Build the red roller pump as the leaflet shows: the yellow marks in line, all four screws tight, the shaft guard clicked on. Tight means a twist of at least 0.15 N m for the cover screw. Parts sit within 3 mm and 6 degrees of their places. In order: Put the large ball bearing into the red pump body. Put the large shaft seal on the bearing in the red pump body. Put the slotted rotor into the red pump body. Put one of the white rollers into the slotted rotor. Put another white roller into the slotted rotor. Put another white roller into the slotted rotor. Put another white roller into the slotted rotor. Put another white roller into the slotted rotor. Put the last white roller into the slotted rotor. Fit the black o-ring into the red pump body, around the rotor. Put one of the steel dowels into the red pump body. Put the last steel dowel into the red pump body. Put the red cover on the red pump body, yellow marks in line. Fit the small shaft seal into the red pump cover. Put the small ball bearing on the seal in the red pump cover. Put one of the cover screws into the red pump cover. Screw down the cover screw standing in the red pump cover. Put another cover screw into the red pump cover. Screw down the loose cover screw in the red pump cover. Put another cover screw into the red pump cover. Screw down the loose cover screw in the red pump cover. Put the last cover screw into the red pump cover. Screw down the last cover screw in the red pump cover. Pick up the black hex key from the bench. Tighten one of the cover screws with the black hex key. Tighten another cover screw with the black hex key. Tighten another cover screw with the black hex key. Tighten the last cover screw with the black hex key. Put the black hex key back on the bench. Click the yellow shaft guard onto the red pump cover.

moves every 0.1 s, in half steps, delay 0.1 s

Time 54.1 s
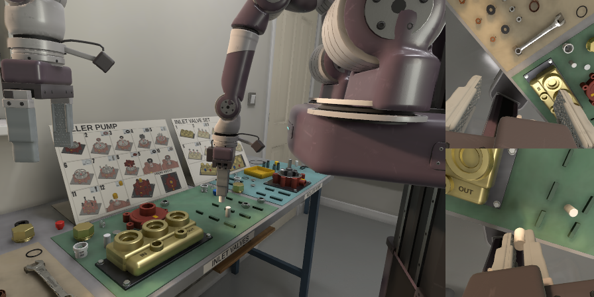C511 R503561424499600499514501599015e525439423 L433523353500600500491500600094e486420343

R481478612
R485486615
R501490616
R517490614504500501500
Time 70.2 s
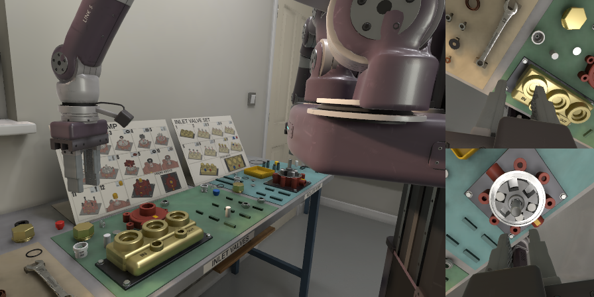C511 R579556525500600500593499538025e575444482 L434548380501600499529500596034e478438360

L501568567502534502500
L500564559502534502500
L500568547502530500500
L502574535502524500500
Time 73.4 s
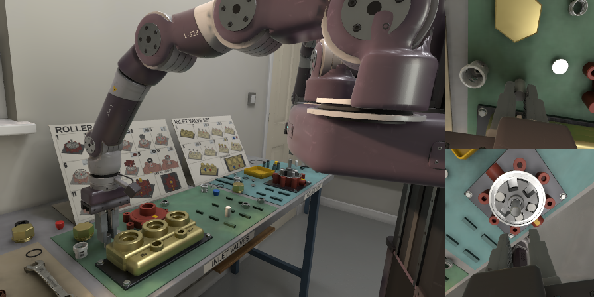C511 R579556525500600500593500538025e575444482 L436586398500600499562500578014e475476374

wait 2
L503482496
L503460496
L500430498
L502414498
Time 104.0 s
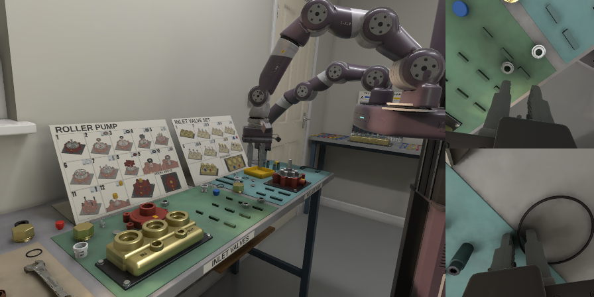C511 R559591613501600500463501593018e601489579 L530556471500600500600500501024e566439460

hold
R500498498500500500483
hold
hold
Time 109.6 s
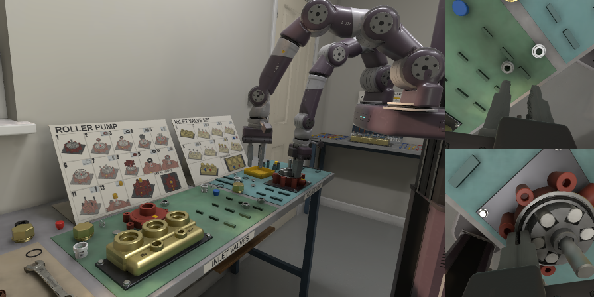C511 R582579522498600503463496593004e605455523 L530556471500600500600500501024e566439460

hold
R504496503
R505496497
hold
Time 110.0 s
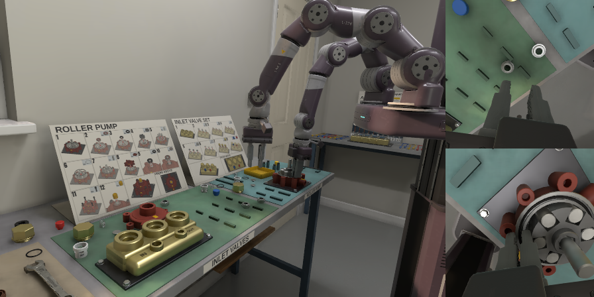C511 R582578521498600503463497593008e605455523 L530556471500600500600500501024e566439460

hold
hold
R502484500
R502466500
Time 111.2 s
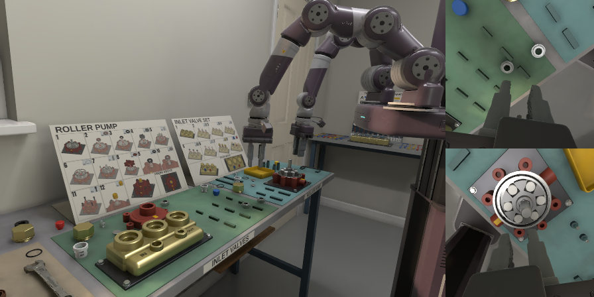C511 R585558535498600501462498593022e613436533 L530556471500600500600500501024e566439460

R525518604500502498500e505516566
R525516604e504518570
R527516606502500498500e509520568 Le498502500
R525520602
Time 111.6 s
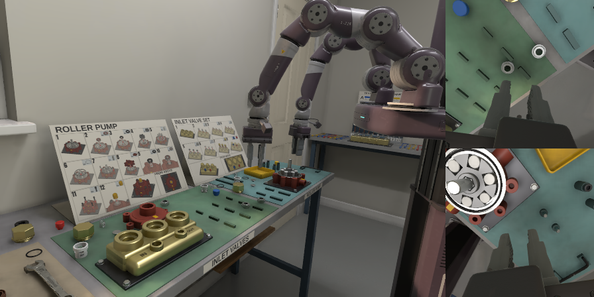C511 R589562553498600500463500593022e614439548 L530556471500600500600500501024e566439460

R522538585502500498500
R516556563502500498500
R508554536
R504540513
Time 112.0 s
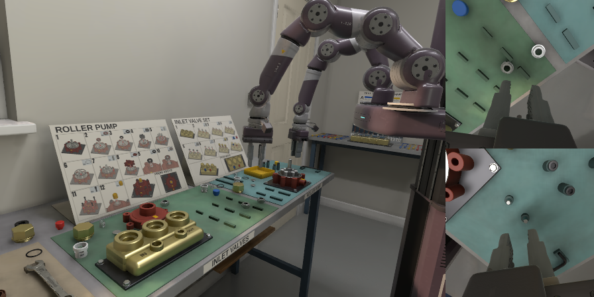C511 R594568572499600499463500593022e614447560 L531556471500600500600500501024e566439460

R504520501502500500500
hold
hold
hold
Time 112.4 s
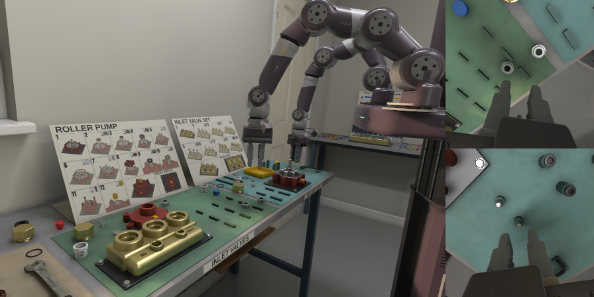C511 R594575575500600500462500593022e613452562 L530556471500600500600500501024e566439460

R500512498
R500526498
R500538498
R500542498
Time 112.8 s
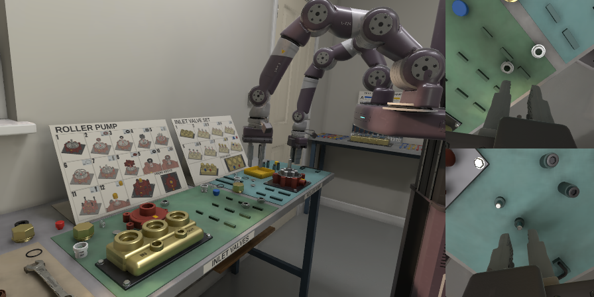C511 R594578574500600500462500593022e612454563 L530556471500600500600500501024e566439460

R500538498500500500500
R502528498
R502514498
R502504498
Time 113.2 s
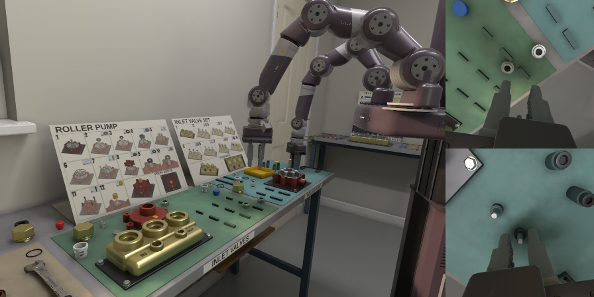C511 R594586574500600500462500593022e610461564 L530556471500600500600500501024e566439460

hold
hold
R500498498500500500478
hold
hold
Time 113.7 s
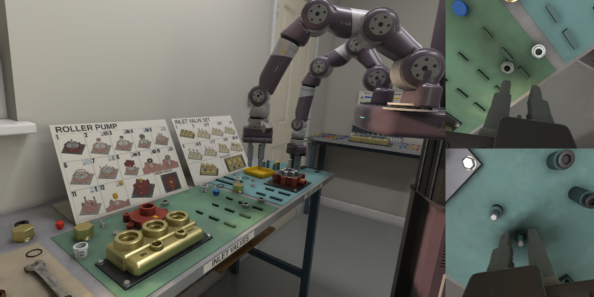C511 R594587574500600500462500593022e610462564 L530556471500600500600500501024e566439460

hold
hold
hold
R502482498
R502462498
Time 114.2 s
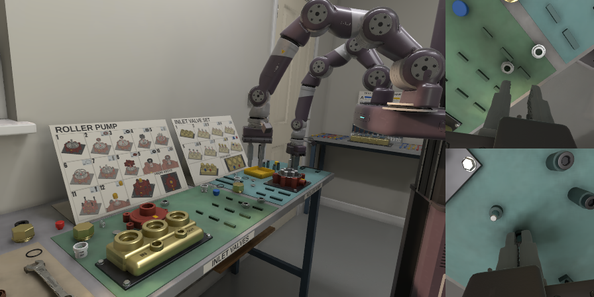C511 R594587574500600500462500593007e610462564 L530556471500600500600500501024e566439460

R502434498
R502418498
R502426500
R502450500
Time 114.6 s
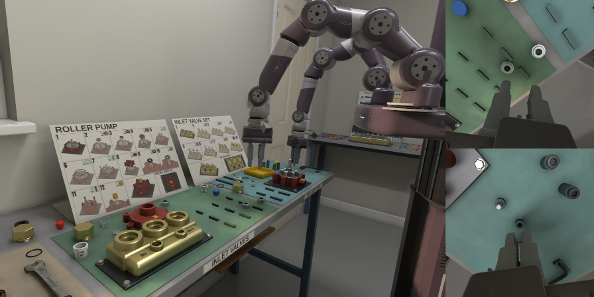C511 R594575574499600500462499593008e613451562 L530556471500600500600500501024e566439460

R500476500
hold
R500498500
hold
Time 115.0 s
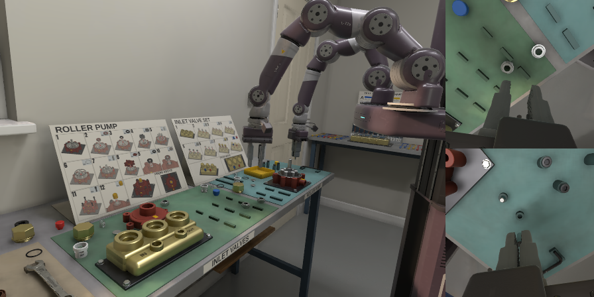C511 R594569574500600500462500593007e615446561 L530556471500600500600500501024e566439460

R502496498
B502504500
B506510500
B511518500
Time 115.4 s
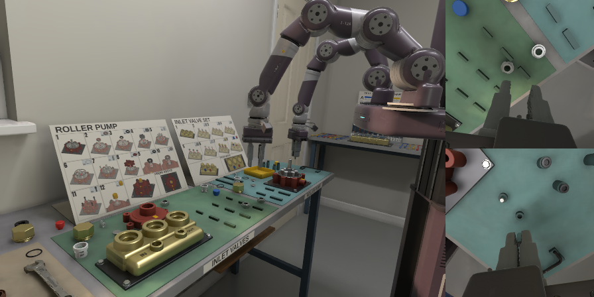C511 R594568574500600500462500593007e614445560 L530556471500600500600500501024e566439460

B516525500
B520533500
B524539500
B527545500
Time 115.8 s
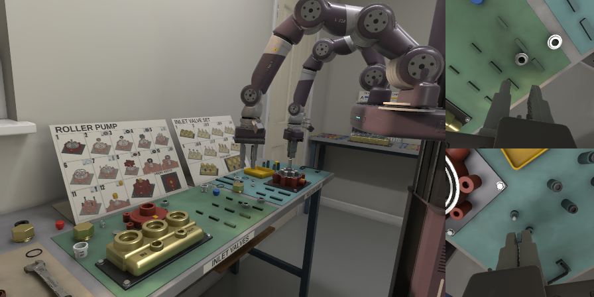C511 R585569566500600500462500593007e606446552 L522556463500600500600500501024e557439452

B531550500
B533554499
B535558499
B537561500
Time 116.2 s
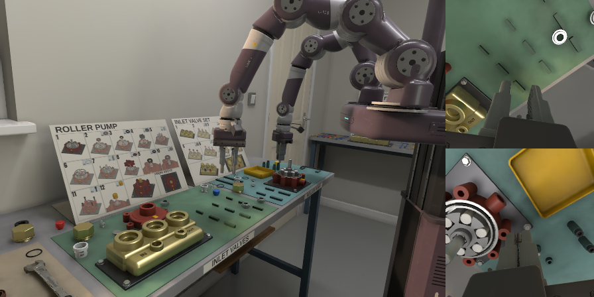C511 R568568550500600500462500593007e588446536 L504556447500600500600500501024e540439436

B538562500
B538562500
B538562500
B538561500
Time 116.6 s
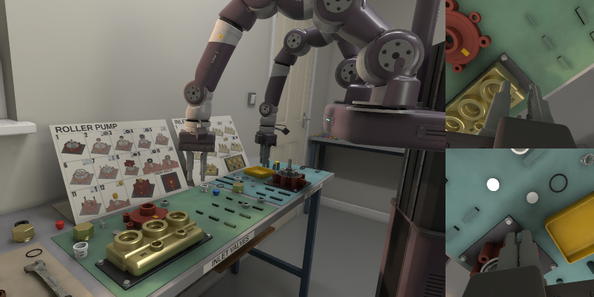C511 R546568529500600500462500593007e567446516 L482556426500600500600500501024e518439415

B536559500
B534556500
B531552500
B529546500
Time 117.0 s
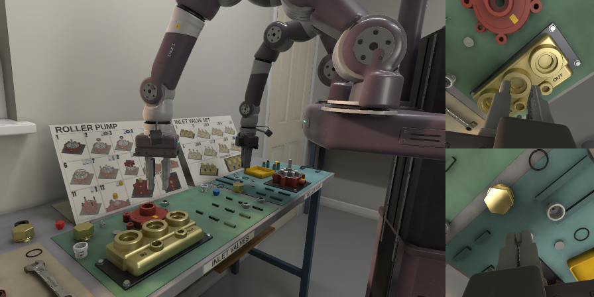C511 R525568510500600500462500593007e545446496 L461556406500600500600500501024e497439396

B525540500
B521535500
B517528499
B513521500
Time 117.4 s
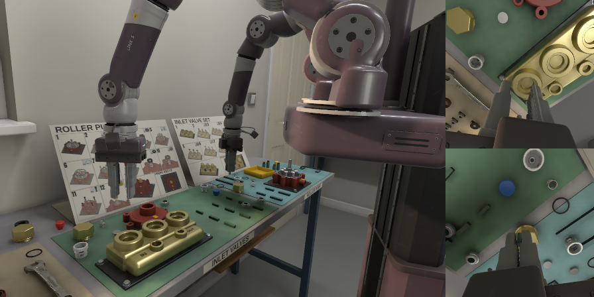C511 R510568495500600500462500593007e530445482 L446556392501600500600499501024e482439382

B508513500
hold
hold
hold
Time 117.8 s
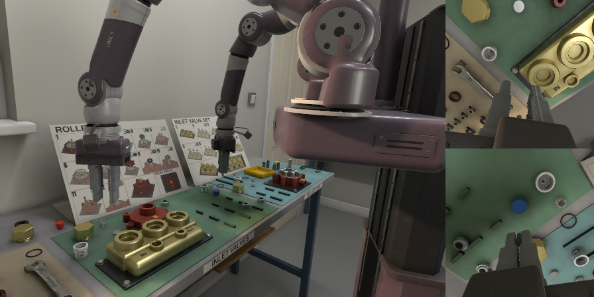C511 R504568490500600500463500593007e525445477 L440556387501600500600499500024e476439377

R506482503500504500500 B500500500
R509466506500510500500
R532462518500518500500
R559470534500524500500
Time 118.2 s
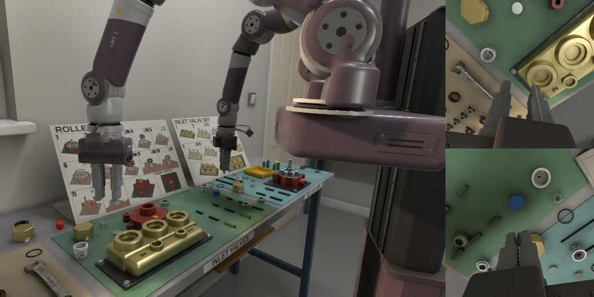C511 R506565492500600500466500594007e527443477 L441556388500600500600500500024e476439377

R584478553500526498500
R597486563500528498500
R600490566500530498500
R601490564500530498500
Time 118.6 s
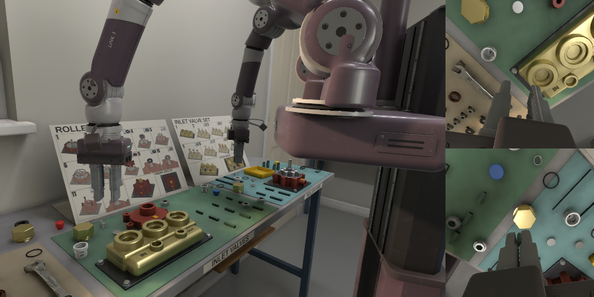C511 R518561499499600500481500598007e537437483 L441556388500600500600500500024e476439377

R601488564501530496500
R603488564503530496500
R603488564503530496500
R603488564500530498500
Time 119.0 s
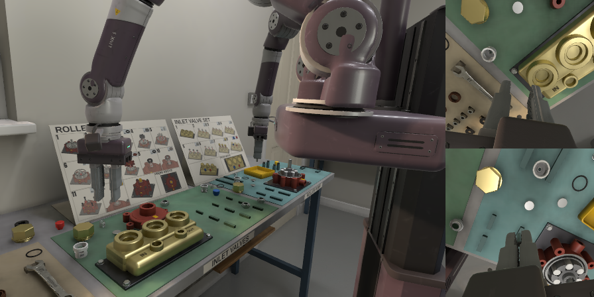C511 R538559513499600499502501600007e551436491 L441556388500600500600500500024e476439377

R603488564500528498500
R603488562501530496500
R603488564501530496500
R599490563501530496500
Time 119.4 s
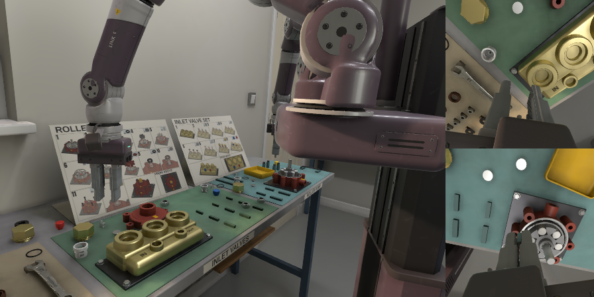C511 R561556527499600499526501597007e565436497 L441556388500600500600500500024e476439377

R588500553502532498500
R574516543502534498500
R561548537500532498500
R548572530500528498500
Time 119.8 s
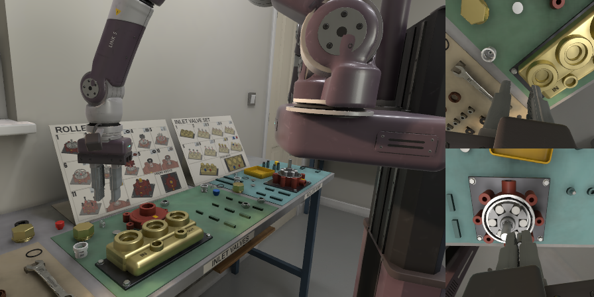C511 R579557539499600499547501588007e575440502 L441556388500600500600500500024e476439377

R530570517502522498500
R513550506502514498500
R504526499502508498500
hold
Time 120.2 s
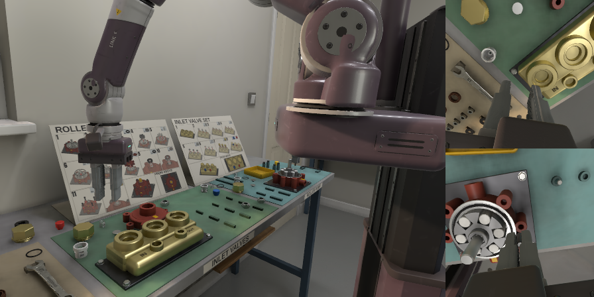C511 R586570543500600499561501580007e580452509 L441556388500600500600500500024e476439377

hold
hold
R502510500
R504520503
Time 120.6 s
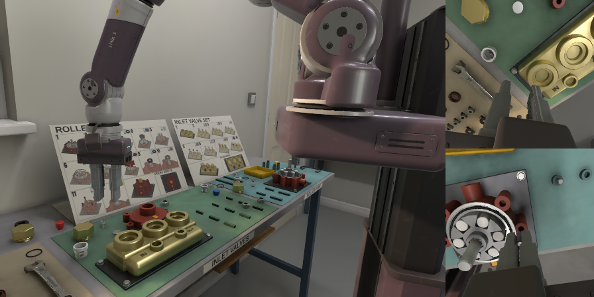C511 R586571543500600500562500579007e580453509 L441556388500600500600500500024e476439377

R504516501
R504508501
R502506498
R501508496
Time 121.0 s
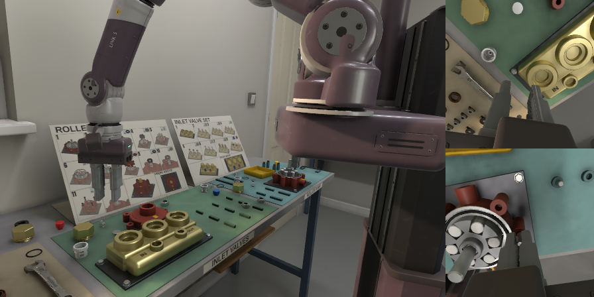C511 R586574544500600500562500579007e580456510 L441556388500600500600500500024e476439377

R500510498
R500514498
hold
hold
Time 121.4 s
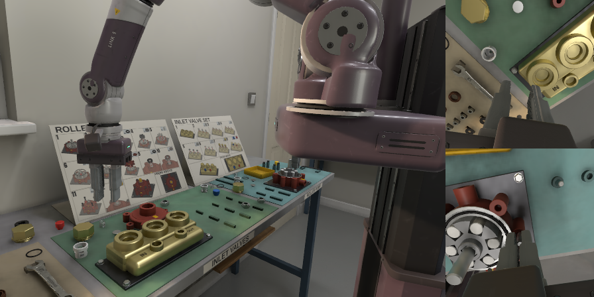C511 R586575544500600500562500579007e580457511 L441556388500600500600500500024e476439377

hold
hold
R502500500
R502504500e501510494 Le498500500
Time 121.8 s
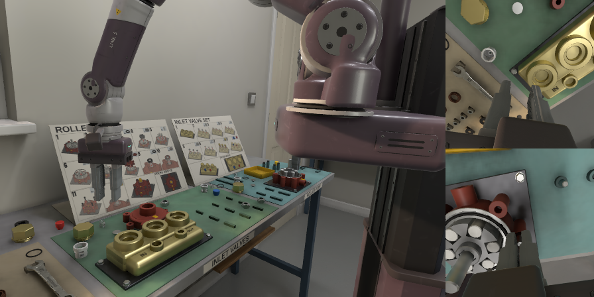C511 R586577543500600499562501579007e580459511 L441556388500600500600500500024e476439377

R502504500
R502502500500500500511
hold
hold
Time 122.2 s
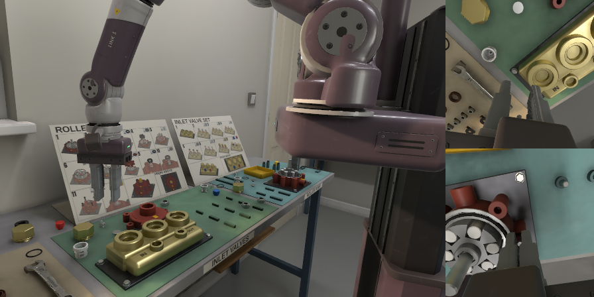C511 R586578544500600499562500579017e580460510 L441556388500600500600500500024e476439377

R500498498
hold
hold
hold
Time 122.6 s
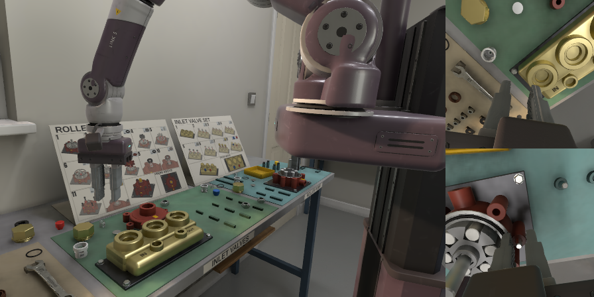C511 R586578544500600499562500579018e580460510 L441556388500600500600500500024e476439377

hold
R502486498
R502470500
R501448508
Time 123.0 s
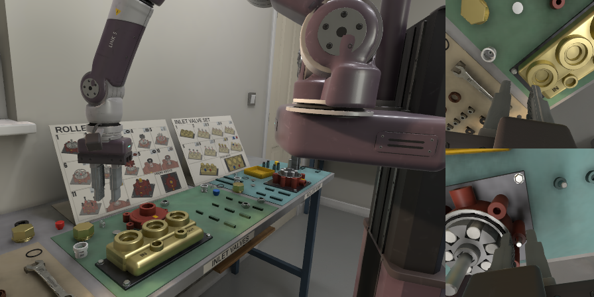C511 R586577544500600499562500579018e580459510 L441556388500600500600500500024e476439377

R500436522500500500504
R501458553
R501490579
R502520584500500502500
